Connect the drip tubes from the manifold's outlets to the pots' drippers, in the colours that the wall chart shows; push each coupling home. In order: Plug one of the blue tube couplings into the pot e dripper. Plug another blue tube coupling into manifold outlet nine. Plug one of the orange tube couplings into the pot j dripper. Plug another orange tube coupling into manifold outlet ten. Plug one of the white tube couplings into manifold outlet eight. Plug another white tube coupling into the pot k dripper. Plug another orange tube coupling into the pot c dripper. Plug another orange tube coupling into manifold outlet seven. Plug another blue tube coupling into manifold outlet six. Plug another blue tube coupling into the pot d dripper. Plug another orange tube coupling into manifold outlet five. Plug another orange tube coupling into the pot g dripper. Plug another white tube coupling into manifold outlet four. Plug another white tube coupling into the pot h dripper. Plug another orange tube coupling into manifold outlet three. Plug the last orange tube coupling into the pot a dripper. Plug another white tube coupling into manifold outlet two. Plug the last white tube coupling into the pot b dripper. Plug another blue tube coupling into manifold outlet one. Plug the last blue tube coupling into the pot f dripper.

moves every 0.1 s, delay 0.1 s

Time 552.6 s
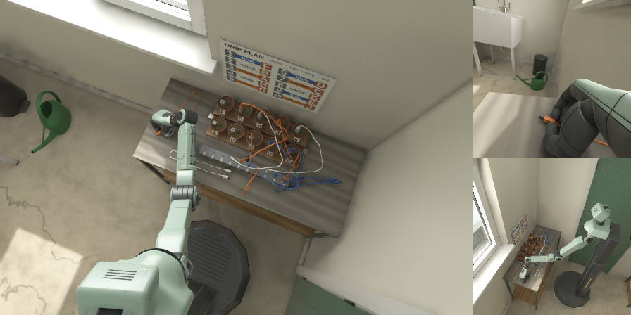C576 R408881378475593473426500568002t523539628i524568630m508552589r487548580e450817292

Rt500508497i501492496
R500500499i501493497m500500496r500500496
R500494499t500508498i501493497m500500496r500500497
R500486500t500507499i501494498m500500496r500500497
R500478500t501504499i501496499m500500496r500500497
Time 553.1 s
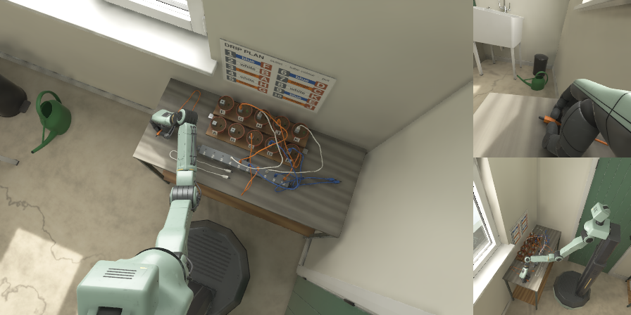C576 R408880378475593472426500568000t522541627i525567630m508552583r487548574e450818292

R500477500t501502499i501497499m500500496r500501497
R500481500t501503499i501496498m500500496r500501497
R500487500t500503499m500500497r500501497
Rt500504499i500495498m500501497
Rr500501498
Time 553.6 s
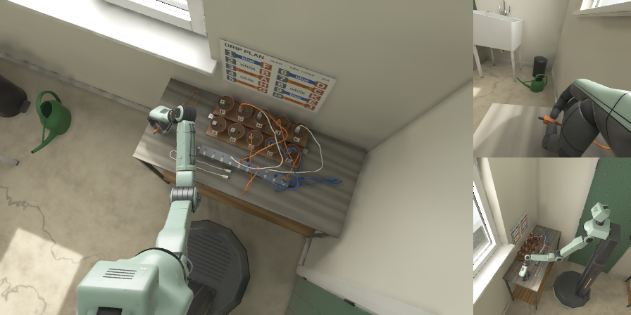C576 R408870378475593473426500568000t522540628i525567630m508552578r487549569e450818291

Rm500501499r500502499
hold
R502496502500501501500
R504488504499503503500
R508479507498507506500
R510471509497509508500
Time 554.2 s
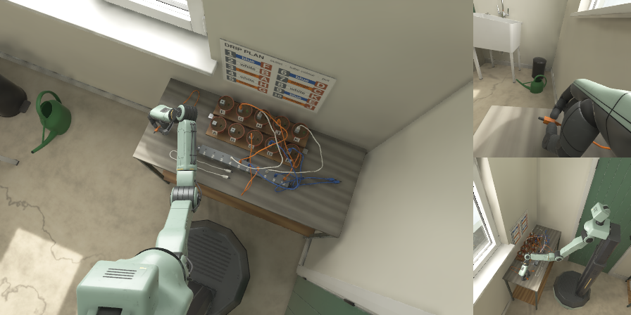C576 R409868379472592472428499569001t522540628i525567631m508553576r487551568e451818291

R512465511497511510500
R513460512497512511500
R514459512496512512500t501506498r500500499
R514458512496513512500t501507497i501494497
R514457511496513512500i501493496
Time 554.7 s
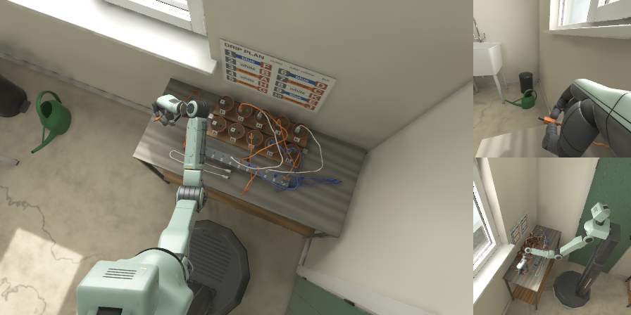C576 R415845386448582476447491584001t522541628i525567631m508553576r487551568e458817292

R513457508496513512500t501508497i501492496
R513458506496513512500t502509496i502491495
R513460503497513511500
R513460500497514511500
R512460496496514511500
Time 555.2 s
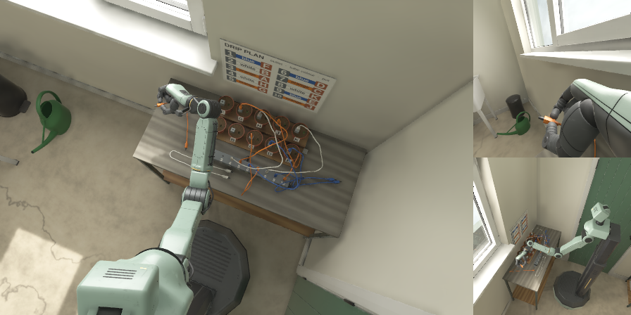C576 R421823390428568486470488595000t523541628i525567631m508553576r487551567e462818290

R511459493496514511500
R510458490497514510500
R509457486497514509500
R507456483498514509500
R506455482498514509500
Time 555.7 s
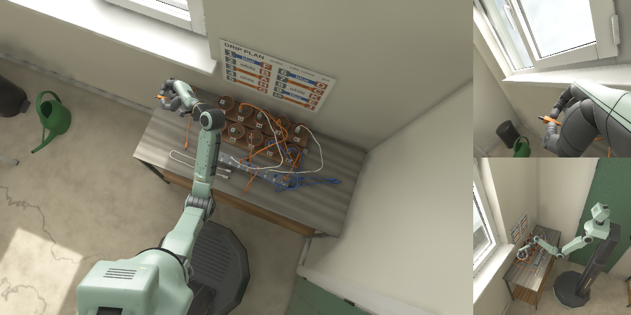C576 R427797385415552507503492600000t523541628i525567631m508553576r487551567e463823282

R504453481499514508500
R502452480500513506500
R501452481500512505500
R500451483500512504500
R500450485501513503500
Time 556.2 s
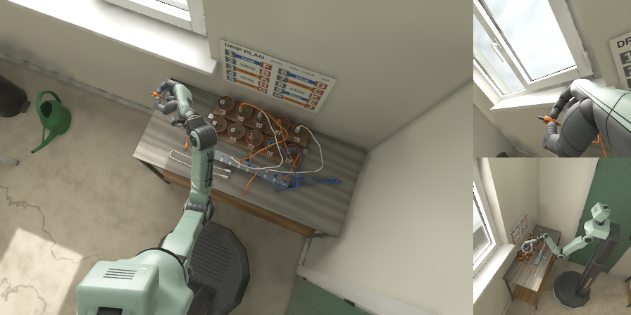C576 R429773376413541527528494596000t523541628i525567631m508553576r487551567e462824281

R500450487502514502500
R500450489503515501500
R500451493503515501500
R500454495503516501500
R500459498503516500500
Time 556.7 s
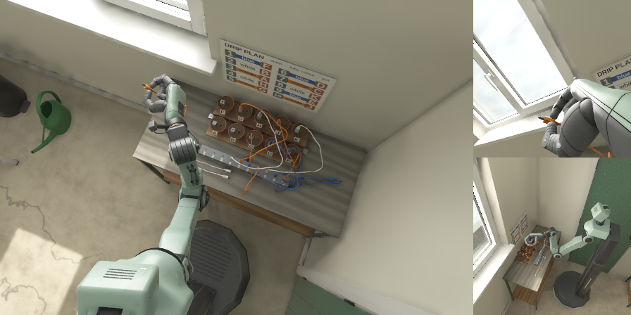C576 R430745370423536552553493584000t523541628i525567631m508553576r487551567e458815295

R500464500503516500500
R500471501503515499500
R499478501502512498500
R499486501501508498500
hold
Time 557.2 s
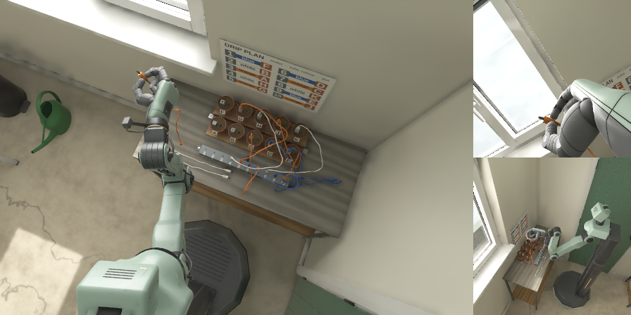C576 R431727371440532573574488566000t523541628i525567631m508553576r487551567e445802308

Rt501506498i501494497m500501499
Rt501504498i500496498
hold
hold
Rm500500501
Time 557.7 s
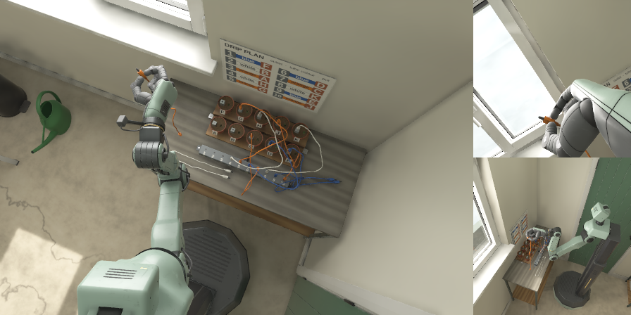C576 R432726371443532575576488563001t523540628i525567631m508554575r487551567e442801309

hold
hold
hold
hold
hold
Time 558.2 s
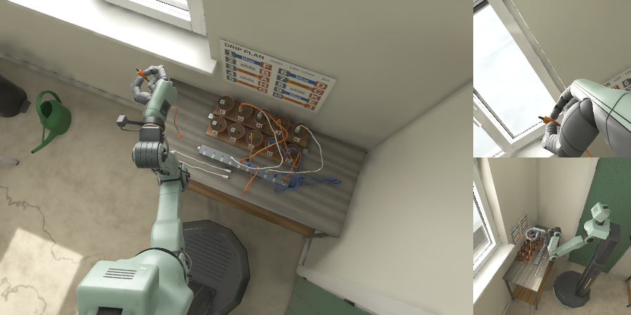C576 R432726371443533575576487563001t523540628i525567631m508554576r487551567e442801309

hold
hold
hold
hold
hold
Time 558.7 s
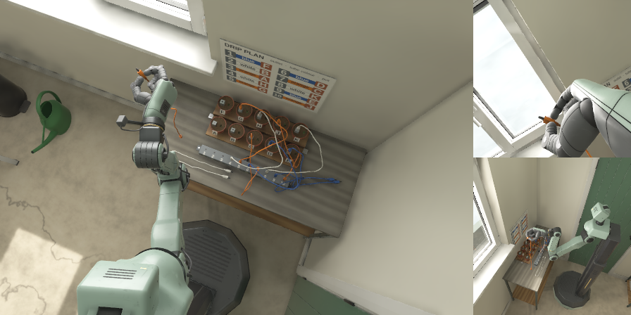C576 R431726371443533575576487563001t523540628i525567631m508554576r487551567e442801309

hold
hold
hold
hold
hold
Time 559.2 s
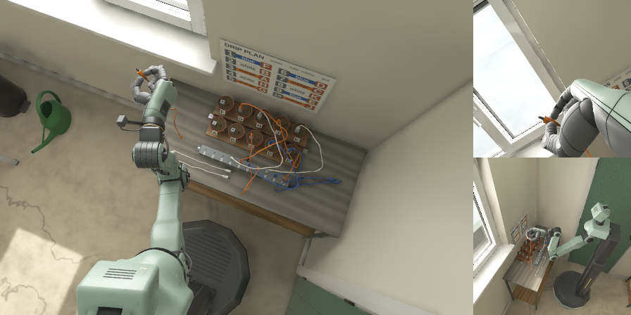C576 R431726371443533575576487563001t523540628i525567631m508554576r487551567e442801309

hold
hold
hold
hold
hold
hold
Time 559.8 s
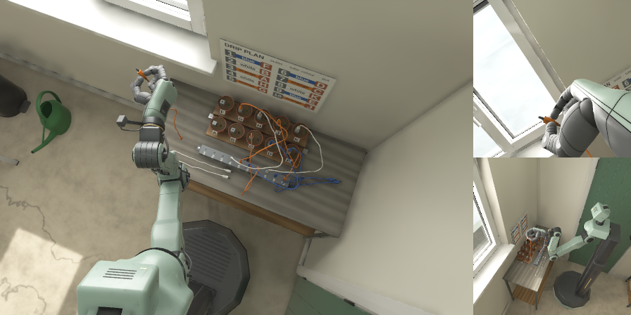C576 R431726371443533575576487563001t523540628i525567631m508554576r487551567e442801309

hold
R501492497500506499500
R501485494500512497500
R500482490499515495500
R502482488499517495500t500506498i501494497
R506482485498518495500
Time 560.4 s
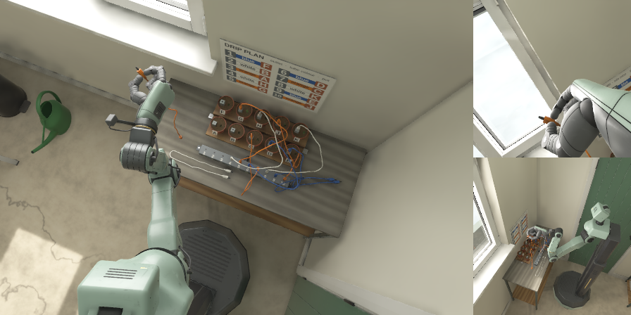C576 R433721369455535582584484552001t523540628i525567631m508554576r487551567e432795311

R509484483497518495500t501508497i502493496
R513488481496518496500i502492496
R516492480496518497500t502509496i502491495
R520495477495518497500t501509496
R524498475494518497500t501510496i501490495
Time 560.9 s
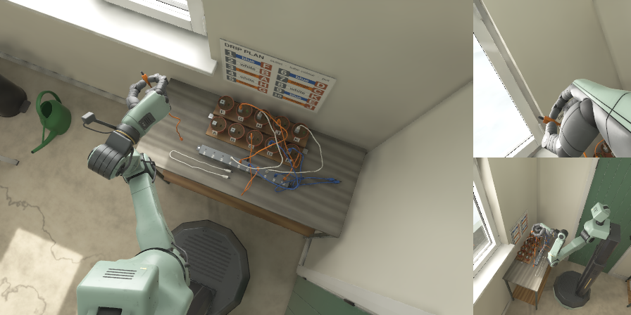C576 R440714360487542590595480523000t523541628i526567631m508554576r487551567e414785312

R528501474493517497500
R532503474492517497500
R535504474492516497500
R537504475492515497500
R539505476493514497500
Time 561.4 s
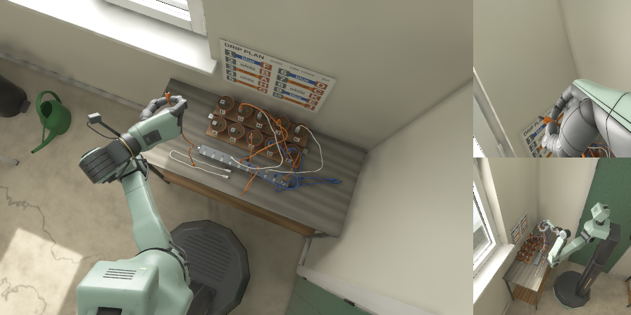C576 R457715345516552584597476496000t523541628i525566631m508554576r487551567e410779313

R541505478493513498500
R543504480493513498500
R544504481493512497500
R543504482493511497500t501509496i501492495m500500499
R543503483494511497500i502491495
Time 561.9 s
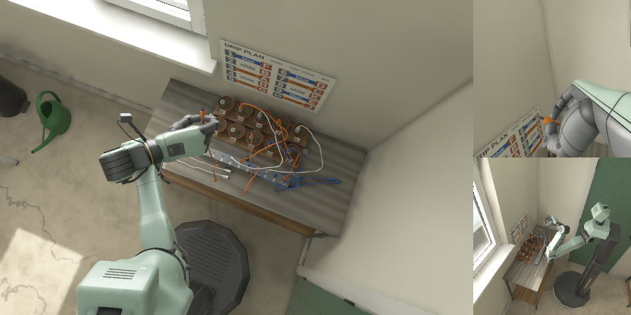C576 R483718332539562568592469476000t523541628i525566631m508554576r487551567e428778321

R543503484494511497500i502492496
R543504485494510498500t501508497i501493496
R543504485494509498500t501507497
R543503484495508497500t501505498i500495497
R544503484495507497500t501506498
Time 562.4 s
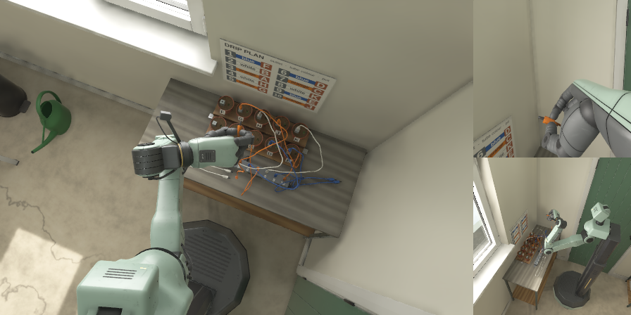C576 R508720322553567552585461463000t523541629i525566631m508554575r487551567e454780323

R545503485495507497500t501507497i501493496
R546502486495507497500t501508497
R548502487495507497500i502491495
R551501488495506497500t502510496
R552501489494506496500i502490495
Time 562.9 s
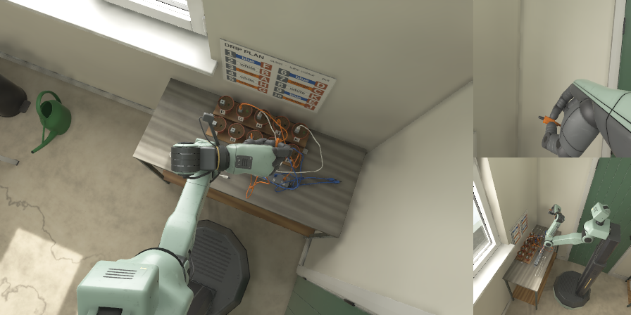C576 R531722315562568539578454458000t523541629i525567631m508554575r487551567e476783318

R553500490494505496500
R552500492494505496500
R550501494494505496500
R547502495495504496500
R542503497495503497500
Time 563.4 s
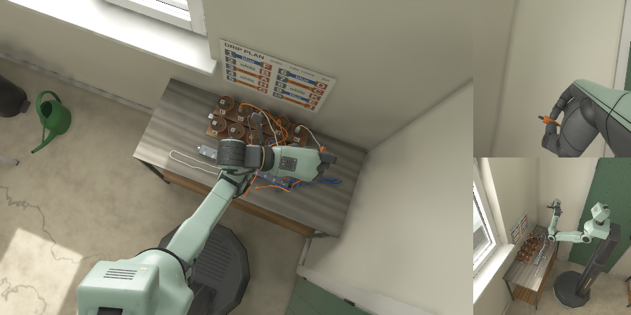C576 R561722309569569524571444456000t523541629i525566631m508554575r487551567e499788305

R538505499494502497500
R532509500494501496500
R527513501495501496500
R522518502495500496500
R517521503495500497500
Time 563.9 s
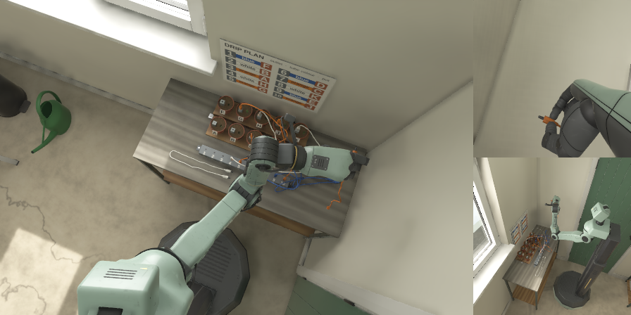C576 R582727307573567513566436460000t523541629i525566631m508554575r487551567e507793294

R509514502497500498500
Rt500507497i501493496
R499500500t500506498i501494497
Rt500504498i501495497
hold
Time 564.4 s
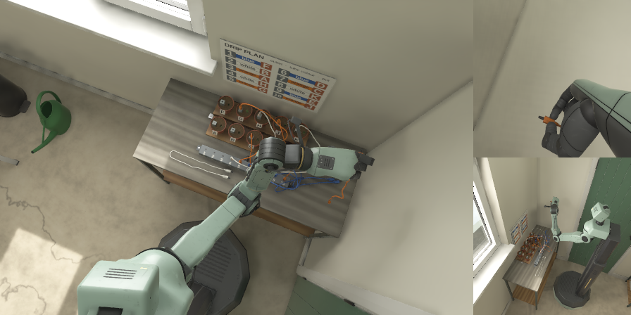C576 R586733308575566510564433463000t523541629i525566631m508554575r487551567e506799290

Rt501505498
Rm500500501
hold
R502508501498499499500
R505523501495498497500
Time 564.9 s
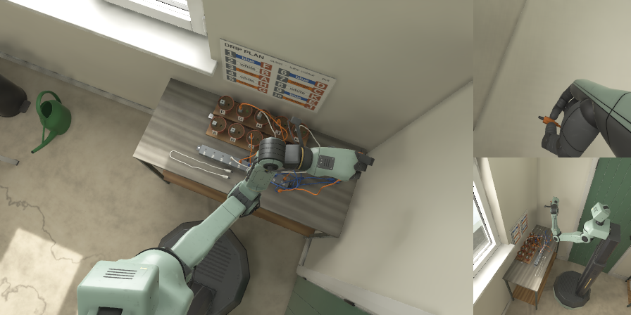C576 R586733308575565510564433463001t523540629i525566631m508554576r487551567e506799290

R503535501493498495500
R497538500492497494500
R488536500492497495500
R479533498492497496500
R472530498492497496500
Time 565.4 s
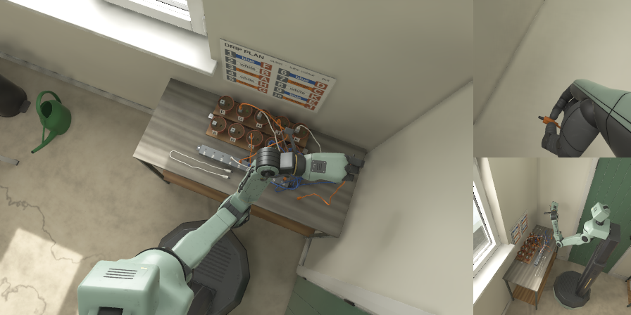C576 R585749308580560506560424475001t523540629i525566631m508554576r487551567e495815278

R467529497493497497500
R462529496493498498500t501507497i501494497
R459529495493498499500t501508496i501493496
R457530494493497499500t501509496
R457531494492497500500t501510496i502491495
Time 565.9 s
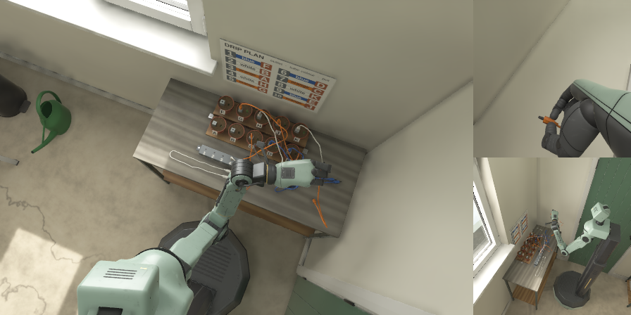C576 R566765306583556502556418490001t523541629i525566631m508554576r487551567e474830264

R457531494491496501500
R457532495490496501500
R458533496489495501500
R460534498487495501500
R462535503486495502500
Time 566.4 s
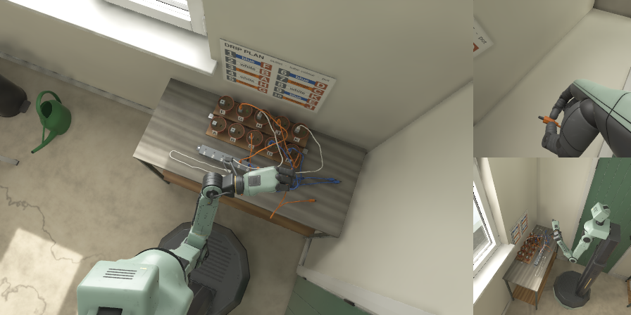C576 R540785303583555498555417512000t523541629i525566631m508554576r487551567e453838235

R463537508485494502500
R465538512484493502500
R468539515483493502500
R470538518483493502500
R471537519483493501500
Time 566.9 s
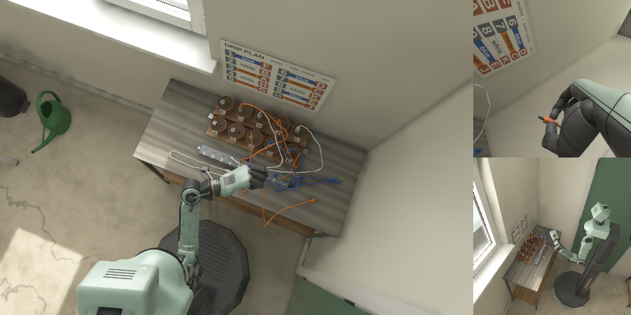C576 R521805308583555492553426542000t523541629i525566631m508554576r487551567e451837221

R472536520483493500500
R473535521483492500500
R474534521484491499500
R475533521485490499500
R476532521485490499500
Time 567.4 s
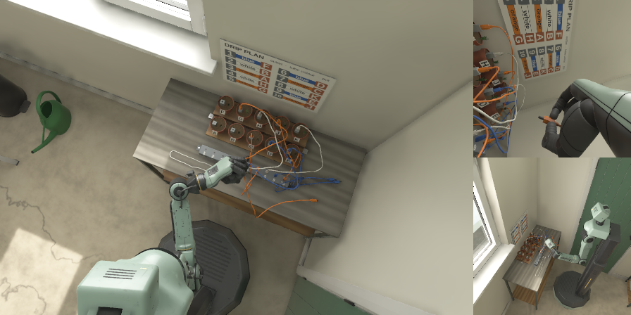C576 R507822318586550488544441568000t523541629i525566631m508554576r487551567e453837220

R478531521486489499500
R479531521486488498500
R481529521487488498500
R482529522487487498500
R483529522487487498500
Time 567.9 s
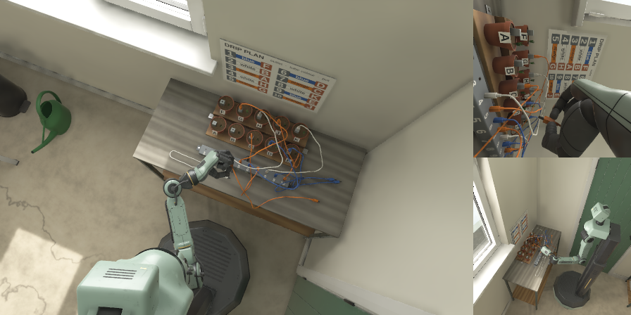C576 R495838329590543494525461589000t523541629i525566631m508554576r487551567e454837221

R485528522488487498500
R487528523489487498500
R490527522490487498500
R492523520491488498500
R494518516493491498500
